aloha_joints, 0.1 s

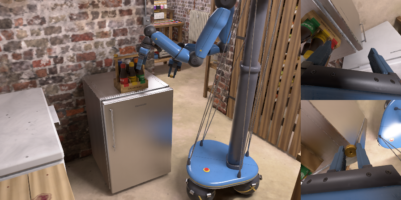R joints -18 -9 106 0 -83 -82, 418 -102 916, 23 8 -97, -96 -16 -24, 29. L joints 0 16 109 0 -109 0, 558 216 1094, 28 0 -96, 0 100 0, 94. Torso joints 831. Base. Camera 78 1740 1626, 24 -87 -44, -97 -26 -1
[0.000, 0.281, 1.901, 0.000, -1.902, -0.004, 1.00, -0.322, -0.151, 1.842, 0.002, -1.443, -1.423, 0.31, 0.831, 0.000, 0.000, 0.000]

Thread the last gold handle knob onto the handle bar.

[0.001, 0.281, 1.900, 0.000, -1.901, -0.004, 1.00, -0.322, -0.150, 1.842, 0.001, -1.444, -1.423, 0.00, 0.831, -0.007, 0.050, -0.095]
